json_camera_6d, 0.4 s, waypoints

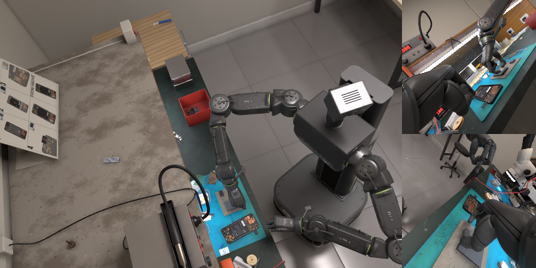R 180 313 1696, 16 50 85, 37 77 -52, 9, tips 15 23 91, 15 52 92, 5 38 54, -8 35 48, -18 34 44. L 290 376 1576, -48 36 80, 87 34 36, 0, tips 18 -37 68, 15 -38 104, 5 -37 63, -8 -34 56, -19 -32 50. Base. Camera 1657, -16 -50 -85
{"right": {"position": [0.180, 0.313, 1.696], "rotation": [0.915, -0.399, 0.060, 0.370, 0.771, -0.518], "gripper": 0.009, "thumb": [0.015, 0.023, 0.091], "index": [0.015, 0.052, 0.092], "middle": [0.005, 0.038, 0.054], "ring": [-0.008, 0.035, 0.048], "little": [-0.018, 0.034, 0.044]}, "left": {"position": [0.290, 0.376, 1.576], "rotation": [0.145, -0.865, 0.480, 0.867, 0.345, 0.359], "gripper": 0.000, "thumb": [0.018, -0.037, 0.068], "index": [0.015, -0.038, 0.104], "middle": [0.005, -0.037, 0.063], "ring": [-0.008, -0.034, 0.056], "little": [-0.019, -0.032, 0.050]}, "base": [0.000, 0.000, 0.000]}

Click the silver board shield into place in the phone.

{"right": {"position": [0.219, 0.374, 1.655], "rotation": [0.885, -0.454, 0.100, 0.437, 0.740, -0.512], "gripper": 0.000, "thumb": [0.015, 0.028, 0.089], "index": [0.016, 0.046, 0.090], "middle": [0.005, 0.038, 0.054], "ring": [-0.008, 0.034, 0.049], "little": [-0.018, 0.034, 0.044]}, "left": {"position": [0.290, 0.376, 1.576], "rotation": [0.145, -0.864, 0.482, 0.867, 0.345, 0.359], "gripper": 0.000, "thumb": [0.018, -0.037, 0.068], "index": [0.015, -0.038, 0.104], "middle": [0.005, -0.037, 0.063], "ring": [-0.008, -0.034, 0.056], "little": [-0.019, -0.032, 0.050]}, "base": [0.000, 0.001, 0.000]}
